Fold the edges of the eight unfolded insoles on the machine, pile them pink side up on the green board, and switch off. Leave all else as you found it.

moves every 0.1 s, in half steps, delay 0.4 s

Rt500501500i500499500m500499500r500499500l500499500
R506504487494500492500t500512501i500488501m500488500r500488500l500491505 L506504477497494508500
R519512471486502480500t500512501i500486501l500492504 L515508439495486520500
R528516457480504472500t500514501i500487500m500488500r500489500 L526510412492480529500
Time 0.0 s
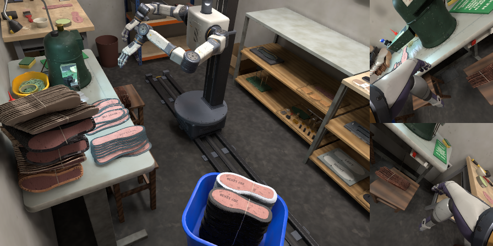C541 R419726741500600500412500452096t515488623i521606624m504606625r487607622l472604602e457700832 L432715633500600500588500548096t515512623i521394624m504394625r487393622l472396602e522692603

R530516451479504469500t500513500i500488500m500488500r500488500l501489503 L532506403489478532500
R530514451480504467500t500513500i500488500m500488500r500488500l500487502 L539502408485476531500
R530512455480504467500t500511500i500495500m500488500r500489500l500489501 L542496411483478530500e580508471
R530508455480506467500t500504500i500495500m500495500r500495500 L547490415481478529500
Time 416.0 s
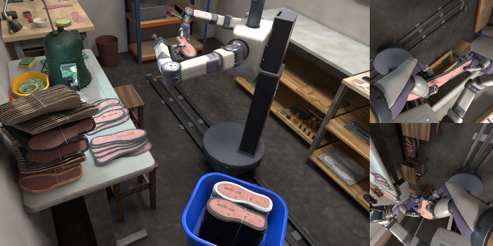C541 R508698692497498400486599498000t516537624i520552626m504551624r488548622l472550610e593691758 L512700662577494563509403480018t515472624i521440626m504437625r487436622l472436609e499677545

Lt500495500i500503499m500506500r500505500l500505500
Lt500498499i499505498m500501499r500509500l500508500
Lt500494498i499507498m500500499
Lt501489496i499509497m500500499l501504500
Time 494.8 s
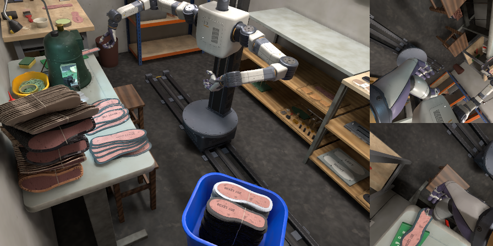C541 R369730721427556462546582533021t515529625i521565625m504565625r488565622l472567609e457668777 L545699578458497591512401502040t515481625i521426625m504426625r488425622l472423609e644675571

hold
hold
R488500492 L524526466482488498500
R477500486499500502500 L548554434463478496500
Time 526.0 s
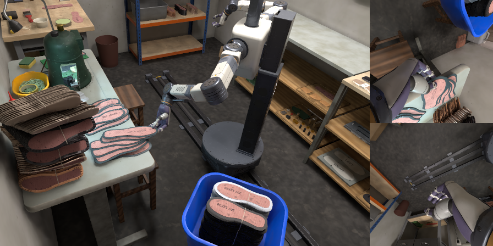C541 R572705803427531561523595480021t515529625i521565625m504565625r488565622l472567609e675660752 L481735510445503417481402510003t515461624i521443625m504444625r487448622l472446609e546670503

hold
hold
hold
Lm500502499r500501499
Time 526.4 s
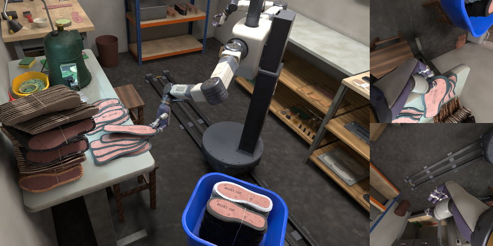C541 R572705803427531561523595480021t515529625i521565625m504565625r488565622l472567609e675660752 L481735510445503417481402510001t516460624i521444625m504445625r488449622l472448609e546670503

hold
hold
hold
hold
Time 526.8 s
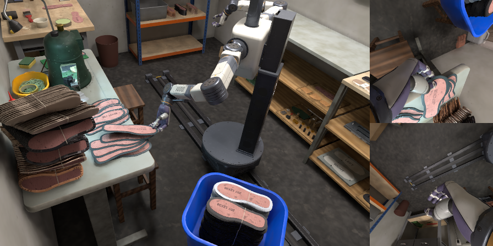C541 R572705803427531561523595480021t515529625i521565625m504565625r488565622l472567609e675660752 L481735510445503417481402510001t516461624i521444625m504445625r488449622l472448609e546670503

hold
hold
hold
hold
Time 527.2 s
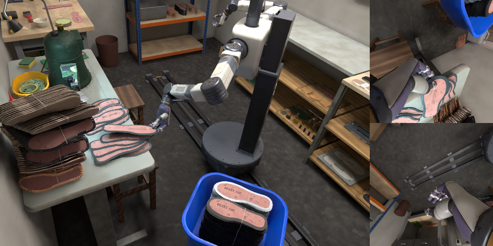C541 R572705803427531561523595480021t515529625i521565625m504565625r488565622l472567609e675660752 L481735510445503417481402510001t516460624i521444625m504445625r487448622l472448609e546670503

hold
hold
hold
L500500506
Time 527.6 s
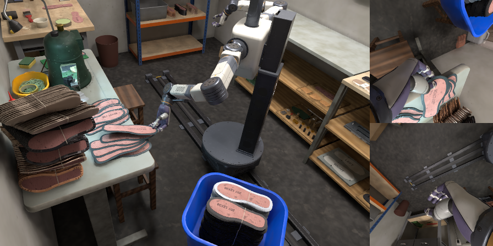C541 R572705803427531561523595480021t515529625i521565625m504565625r488565622l472567609e675660752 L481735510445503417481402510001t516460624i521444625m504445625r487448622l472448609e546670503

L497498514
L493498519502496501500
L491500520504492499500
L487500519505488498500
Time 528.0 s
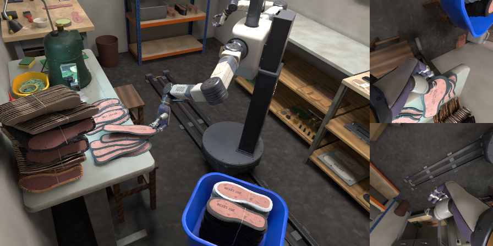C541 R572705803427531561523595480021t515529625i521565625m504565625r488565622l472567609e675660752 L481735510445503417481402510001t516460624i521444625m504445625r487448622l472448609e546670503

L483502519507486498500
L478500520509482499500
L478500522510480497500
L478500522511480498500
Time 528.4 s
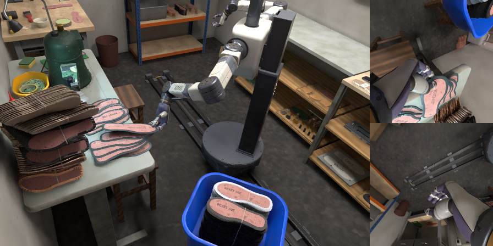C541 R572705803427531561523595480021t515529625i521565625m504565625r488565622l472567609e675660752 L479735514447504415480402507001t515460624i521444625m504445625r487448621l472448609e541670505

L481502519510482497500
L487502512507488498500
hold
hold
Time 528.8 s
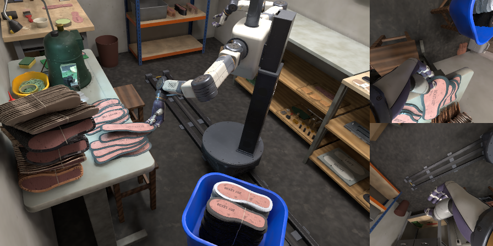C541 R572705803427531561523595480021t515529625i521565625m504565625r488565622l472567609e675660752 L476735517457509410479402500001t515460624i521444625m504445625r487448621l472448609e535670508

hold
hold
hold
hold
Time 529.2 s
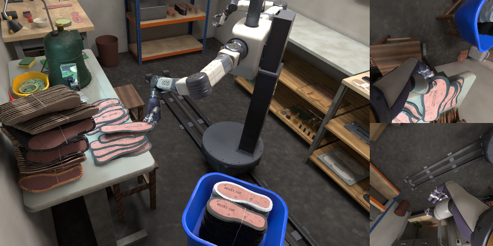C541 R572705803427531561524595480021t515529625i521565625m504565625r488565622l472567609e675660752 L474736520465514407477403494001t515460624i521444625m504445625r487448622l472448609e530669511

hold
hold
hold
hold
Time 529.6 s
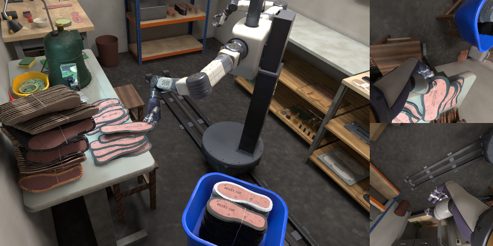C541 R572705803427531561523595480021t515529625i521565625m504565625r488565622l472567609e675660752 L474736520465514407478403494001t515460624i521444625m504445625r487448622l472448609e530669511

hold
hold
hold
hold
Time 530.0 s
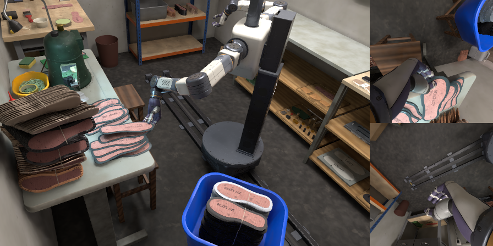C541 R572705803427531561523595480021t515529625i521565625m504565625r488565622l472567609e675660752 L474736520465514407478403494001t515460624i521444625m504445625r487448622l472448609e530669511

hold
L500502500501498496500t500495498i500503499r500501500
L500504500502498494500t500499500i500501500m500501500r500501500
L498504499503498492500t500501500i500498500m500498500r500499500l500498500
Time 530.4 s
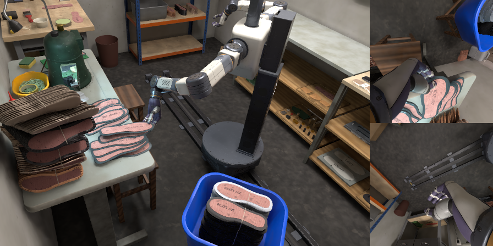C541 R572705803427531561523595480021t515529625i521565625m504565625r488565622l472567609e675660752 L474736520465514407478403494001t515460624i521444625m504445625r487448622l472448609e530669511

L498504499503498492500t500503500i500496500m500496500r500496500l500496500
L500504500t500506500i500493500m500493500r500493500l500492500
L500502500501500496500t500511500i500492500m500492500r501490500l500489500
Lt500511499m500494500r501492499l500492500
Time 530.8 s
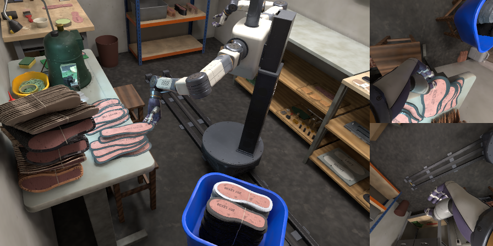C541 R572705803427531561523595480021t515529625i521565625m504565625r488565622l472567609e675660752 L474736520466516407475403493002t515461624i521444625m504445625r487447622l472448609e529669511

Lt500505500r500493500l500492500
hold
Lt500498500m500499500
hold
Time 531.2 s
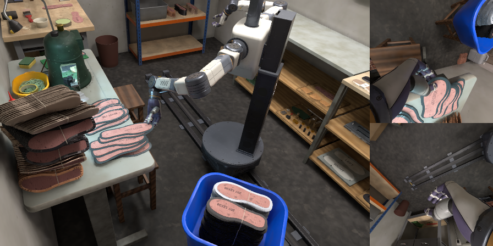C541 R572705803427531561523595480021t515529625i521565625m504565625r488565622l472567609e675660752 L474737520467518407472404491016t515468624i521437625m504438625r487441622l472440609e529669511

Lt500499500
hold
hold
hold
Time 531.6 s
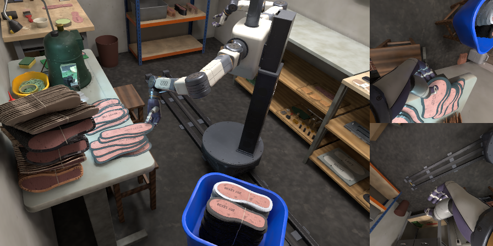C541 R572705803427531561523595480021t515529625i521565625m504565625r488565622l472567609e675660752 L474737520467518407471405491023t515473624i521434625m504434625r487434622l472432609e529669511

hold
hold
hold
hold
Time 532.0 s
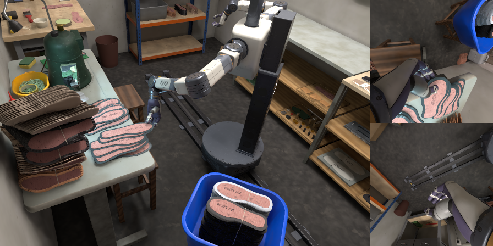C541 R572705803427531561523595480021t515529625i521565625m504565625r488565622l472567609e675660752 L474737520467518407472405491023t515472624i521434625m504434625r487434622l472432609e529669511

hold
hold
hold
hold
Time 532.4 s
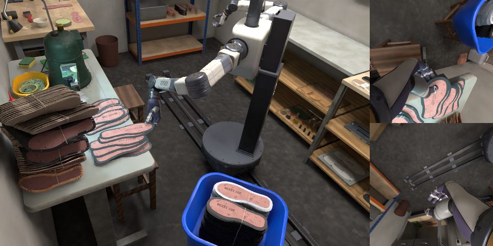C541 R572705803427531561523595480021t515529625i521565625m504565625r488565622l472567609e675660752 L474737520467518407472405491023t515472624i521434625m504434625r487434622l472432609e529669511

hold
hold
hold
hold
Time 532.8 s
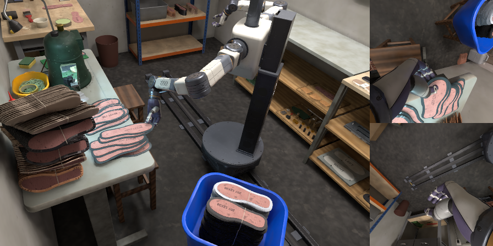C541 R572705803427531561523595480021t515529625i521565625m504565625r488565622l472567609e675660752 L474737520467518407471405491023t515472624i521434625m504434625r487434622l472432609e529669511

hold
hold
hold
hold
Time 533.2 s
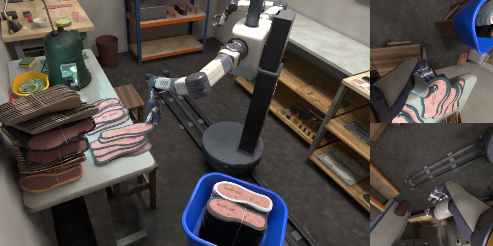C541 R572705803427531561523595480021t515529625i521565625m504565625r488565622l472567609e675660752 L474737520467518407471405491023t515472624i521434625m504434625r487434622l472432609e529669511

hold
hold
hold
hold
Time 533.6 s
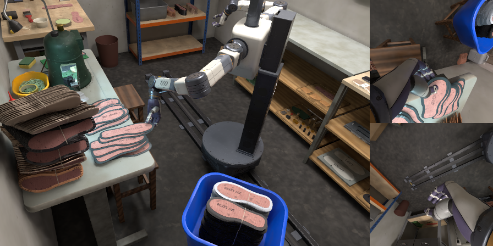C541 R572705803427531561523595480021t515529625i521565625m504565625r488565622l472567609e675660752 L474737520467518407471405491023t515472624i521434625m504434625r487434622l472432609e529669511

hold
hold
hold
hold
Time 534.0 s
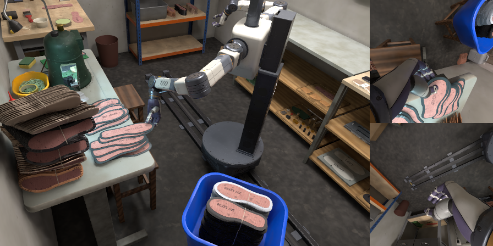C541 R572705803427531561523595480021t515529625i521565625m504565625r488565622l472567609e675660752 L474737520467518407471405491023t515472624i521434625m504434625r487434622l472432609e529669511

hold
hold
hold
hold
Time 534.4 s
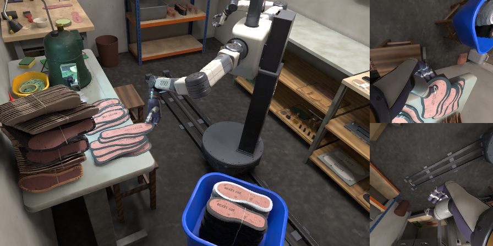C541 R572705803427531561523595480021t515529625i521565625m504565625r488565622l472567609e675660752 L474737520467518407471405491023t515472624i521434625m504434625r487434622l472432609e529669511

hold
hold
L503502503492506506500t500495500i500504500m500504500r500506500l500505500
L504504506483512511500
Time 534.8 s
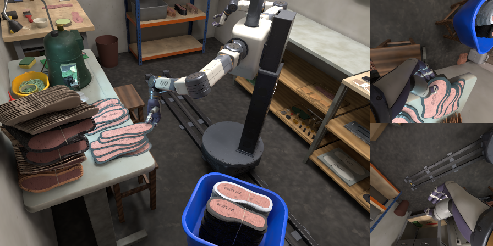C541 R572705803427531561523595480021t515529625i521565625m504565625r488565622l472567609e675660752 L474737520467518407471405491023t515472624i521434625m504434625r487434622l472432609e529669511

L506506506478514514500i500505500m500505500r500506500l501505500
L504504506478514514500t500496500i500505500m500505500r500506500l501505500
L504504506480514514500t500496500i500505500m500505500r500506500l500505500
L504504508480514514500t500496500i500505500m500505500r500506500l500504500
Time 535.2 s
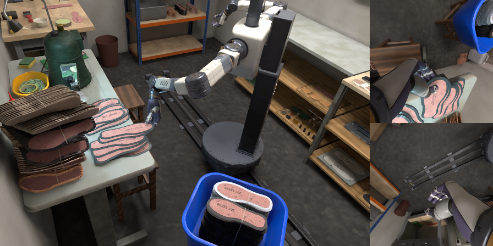C541 R572705803427531561523595480021t515529625i521565625m504565625r488565622l472567609e675660752 L474737520465514408474404495019t515470624i521436625m504436625r487437622l472434609e528670512

L502504505487510508500t500496500i500505500m500505500r500506499l500504500
Lt500496500i500505500m500505500l500505500
Lt499496500i500505500m500505500r500502500
Lt499495500l500503500
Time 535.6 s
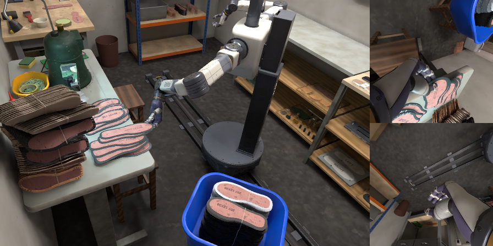C541 R572705803427531561523595480021t515529625i521565625m504565625r488565622l472567609e675660752 L474737521456499410482402510009t515465624i521442625m504442625r487443622l473440609e526670513

Lt500497499i500502499m500500499r500504500l500505500
Lt501493497i500504498m500501499
Lt501490495i500506497m500502498
Lt501491497
